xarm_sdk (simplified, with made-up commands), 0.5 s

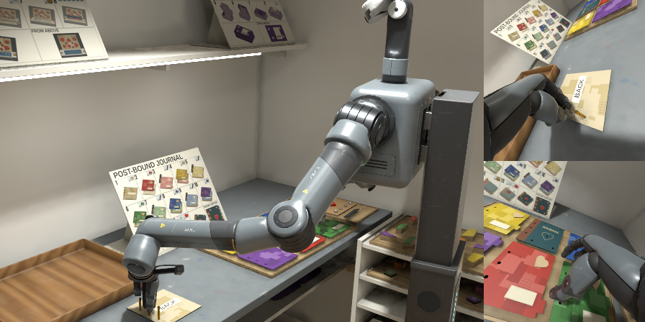R 347 -285 75, 8 26 -96, 94 -34 -1, 46, tips 17 4 124, 27 88 125, 6 44 75, -13 40 67. L 523 425 36, 3 -3 -100, -56 83 -4, 1, tips 17 -38 124, 24 -54 125, 6 -56 125, -13 -40 67. Base. Camera -268 1542 806, 42 -87 -27, -90 -44 3
right.set_servo_cartesian([347.4, -285.3, 75.3, -179.4, -15.9, 70.1])
right.set_gripper_position(405)
right.move_thumb(17.0, 3.6, 123.8)
right.move_index(27.3, 87.9, 125.0)
right.move_middle(5.6, 43.9, 75.2)
right.move_ring(-13.1, 40.2, 66.9)
left.set_servo_cartesian([523.0, 424.6, 36.1, -177.5, 0.4, -146.2])
left.set_gripper_position(6)
left.move_thumb(16.9, -37.9, 123.9)
left.move_index(24.1, -54.5, 125.4)
left.move_middle(5.6, -55.8, 124.9)
left.move_ring(-13.1, -40.4, 66.6)
base.move(0.0, 0.0, 0.0)

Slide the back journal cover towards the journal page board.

right.move_thumb(17.1, 3.7, 123.8)
right.move_index(28.0, 88.0, 125.0)
right.move_middle(5.6, 43.9, 75.5)
right.move_ring(-13.1, 40.2, 67.2)
left.set_servo_cartesian([521.0, 406.9, 35.8, -177.5, 0.4, -146.2])
left.set_gripper_position(5)
left.move_thumb(20.7, -66.2, 111.1)
left.move_index(22.9, -37.1, 118.3)
left.move_middle(5.6, -41.7, 118.0)
left.move_ring(-13.1, -40.4, 63.6)
